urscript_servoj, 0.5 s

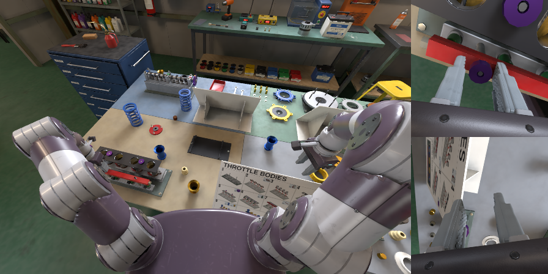R joints 38 -7 26 113 0 48 45, 289 -365 1074, 0 0 -100, 99 12 0, 38. L joints 46 41 28 73 -1 38 132, 377 520 884, -1 1 -100, -4 -100 -1, 37. Torso joints 736. Base. Head 0 52. Camera 17 1 1604, 61 0 -79, 0 -100 0
servoj([0.6643, -0.1168, 0.4544, 1.9769, 0.0064, 0.8300, 0.7808]) # right
rq_move(153) # right
servoj([0.8030, 0.7211, 0.4887, 1.2758, -0.0162, 0.6570, 2.3089]) # left
rq_move(154) # left
set_torso([0.736])
set_base([0.000, 0.000, 0.0000])
set_head([-0.0011, 0.9082])

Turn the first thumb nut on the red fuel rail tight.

servoj([0.8051, 0.7198, 0.4891, 1.2768, -0.0111, 0.6554, 2.3033]) # left
rq_move(254) # left
set_base([0.000, 0.000, 0.0006])
set_head([0.0013, 0.9077])
